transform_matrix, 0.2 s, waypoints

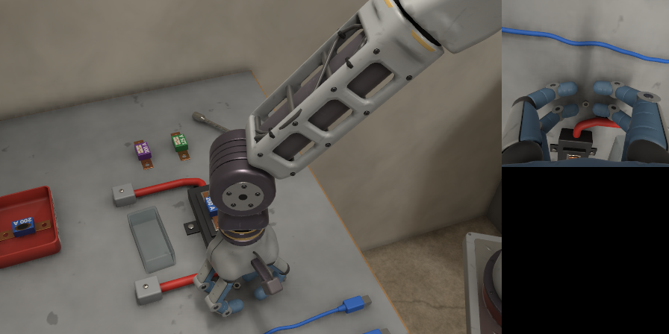R 756 130 5, 0 0 -100, 73 68 0, 20, tips 18 -18 131, 18 18 131, -18 18 131, -18 -18 131. Base. Camera 643 572 715, 16 -69 -70, -97 -23 0
matrix: -0.682 0.732 0.003 0.756 0.732 0.682 0.004 0.130 0.002 0.005 -1.000 0.005; gripper: 0.020; thumb: 0.018 -0.018 0.131; index: 0.018 0.018 0.131; middle: -0.018 0.018 0.131; ring: -0.018 -0.018 0.131
base: 0.000 0.000 0.000

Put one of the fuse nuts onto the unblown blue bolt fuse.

matrix: -0.682 0.731 0.003 0.756 0.731 0.682 0.004 0.130 0.001 0.005 -1.000 -0.003
